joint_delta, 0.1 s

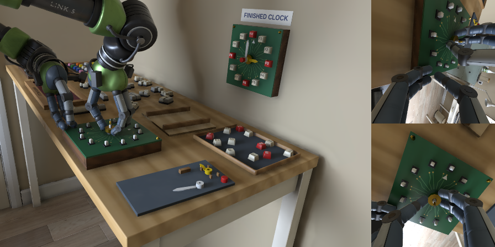R joints -13 14 59 32 -97 52, 465 -73 867, 1 0 -100, 74 -68 1, 20, tips 0 -18 144, 12 18 145, -12 20 146. L joints -15 -10 67 105 -58 54, 377 -32 870, 23 -65 -72, 25 -68 69, 4, tips 0 11 145, 12 -10 147, -12 -10 147. Torso joints 838. Base. Camera 395 -709 1129, 35 86 -37, 93 -35 6

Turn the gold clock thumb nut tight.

R459560412331393204499t500501500i500499500m500499500 L499507480512496483509t500500500i500492502m500489503 B500500500
